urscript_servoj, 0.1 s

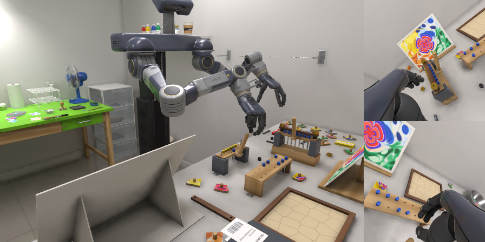R joints 11 70 -76 87 32 -100 81, 543 -23 195, -1 -1 -100, 95 -31 -1, 14, tips 15 32 124, 24 61 125, 6 61 125, -10 40 64, -21 39 59. L joints 67 63 -66 118 51 -92 33, 462 270 249, 0 0 -100, -100 0 0, 96, tips 15 12 123, 21 -106 124, 4 -106 125, -13 -107 122, -28 -104 102. Torso joints 616. Base. Camera 958 -848 509, -67 68 -29, 71 70 -1
servoj([0.1969, 1.2297, -1.3187, 1.5198, 0.5560, -1.7395, 1.4194]) # right
rq_move(218) # right
set_thumb([0.015, 0.032, 0.124]) # right
set_index([0.024, 0.061, 0.125]) # right
set_middle([0.006, 0.061, 0.125]) # right
set_ring([-0.010, 0.040, 0.064]) # right
set_little([-0.021, 0.039, 0.059]) # right
servoj([1.1714, 1.0912, -1.1433, 2.0519, 0.8909, -1.6077, 0.5681]) # left
rq_move(0) # left
set_thumb([0.015, 0.012, 0.123]) # left
set_index([0.021, -0.106, 0.124]) # left
set_middle([0.004, -0.106, 0.125]) # left
set_ring([-0.013, -0.107, 0.122]) # left
set_little([-0.028, -0.104, 0.102]) # left
set_torso([0.616])
set_base([0.000, 0.000, 0.0000])

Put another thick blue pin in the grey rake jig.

servoj([0.2112, 1.2236, -1.3343, 1.3801, 0.5494, -1.5594, 1.3029]) # right
set_thumb([0.015, 0.033, 0.124]) # right
set_ring([-0.010, 0.040, 0.065]) # right
set_little([-0.021, 0.039, 0.058]) # right
servoj([1.1706, 1.0939, -1.1402, 2.0523, 0.8942, -1.6099, 0.5688]) # left
set_torso([0.615])
set_base([0.000, 0.000, 0.0001])
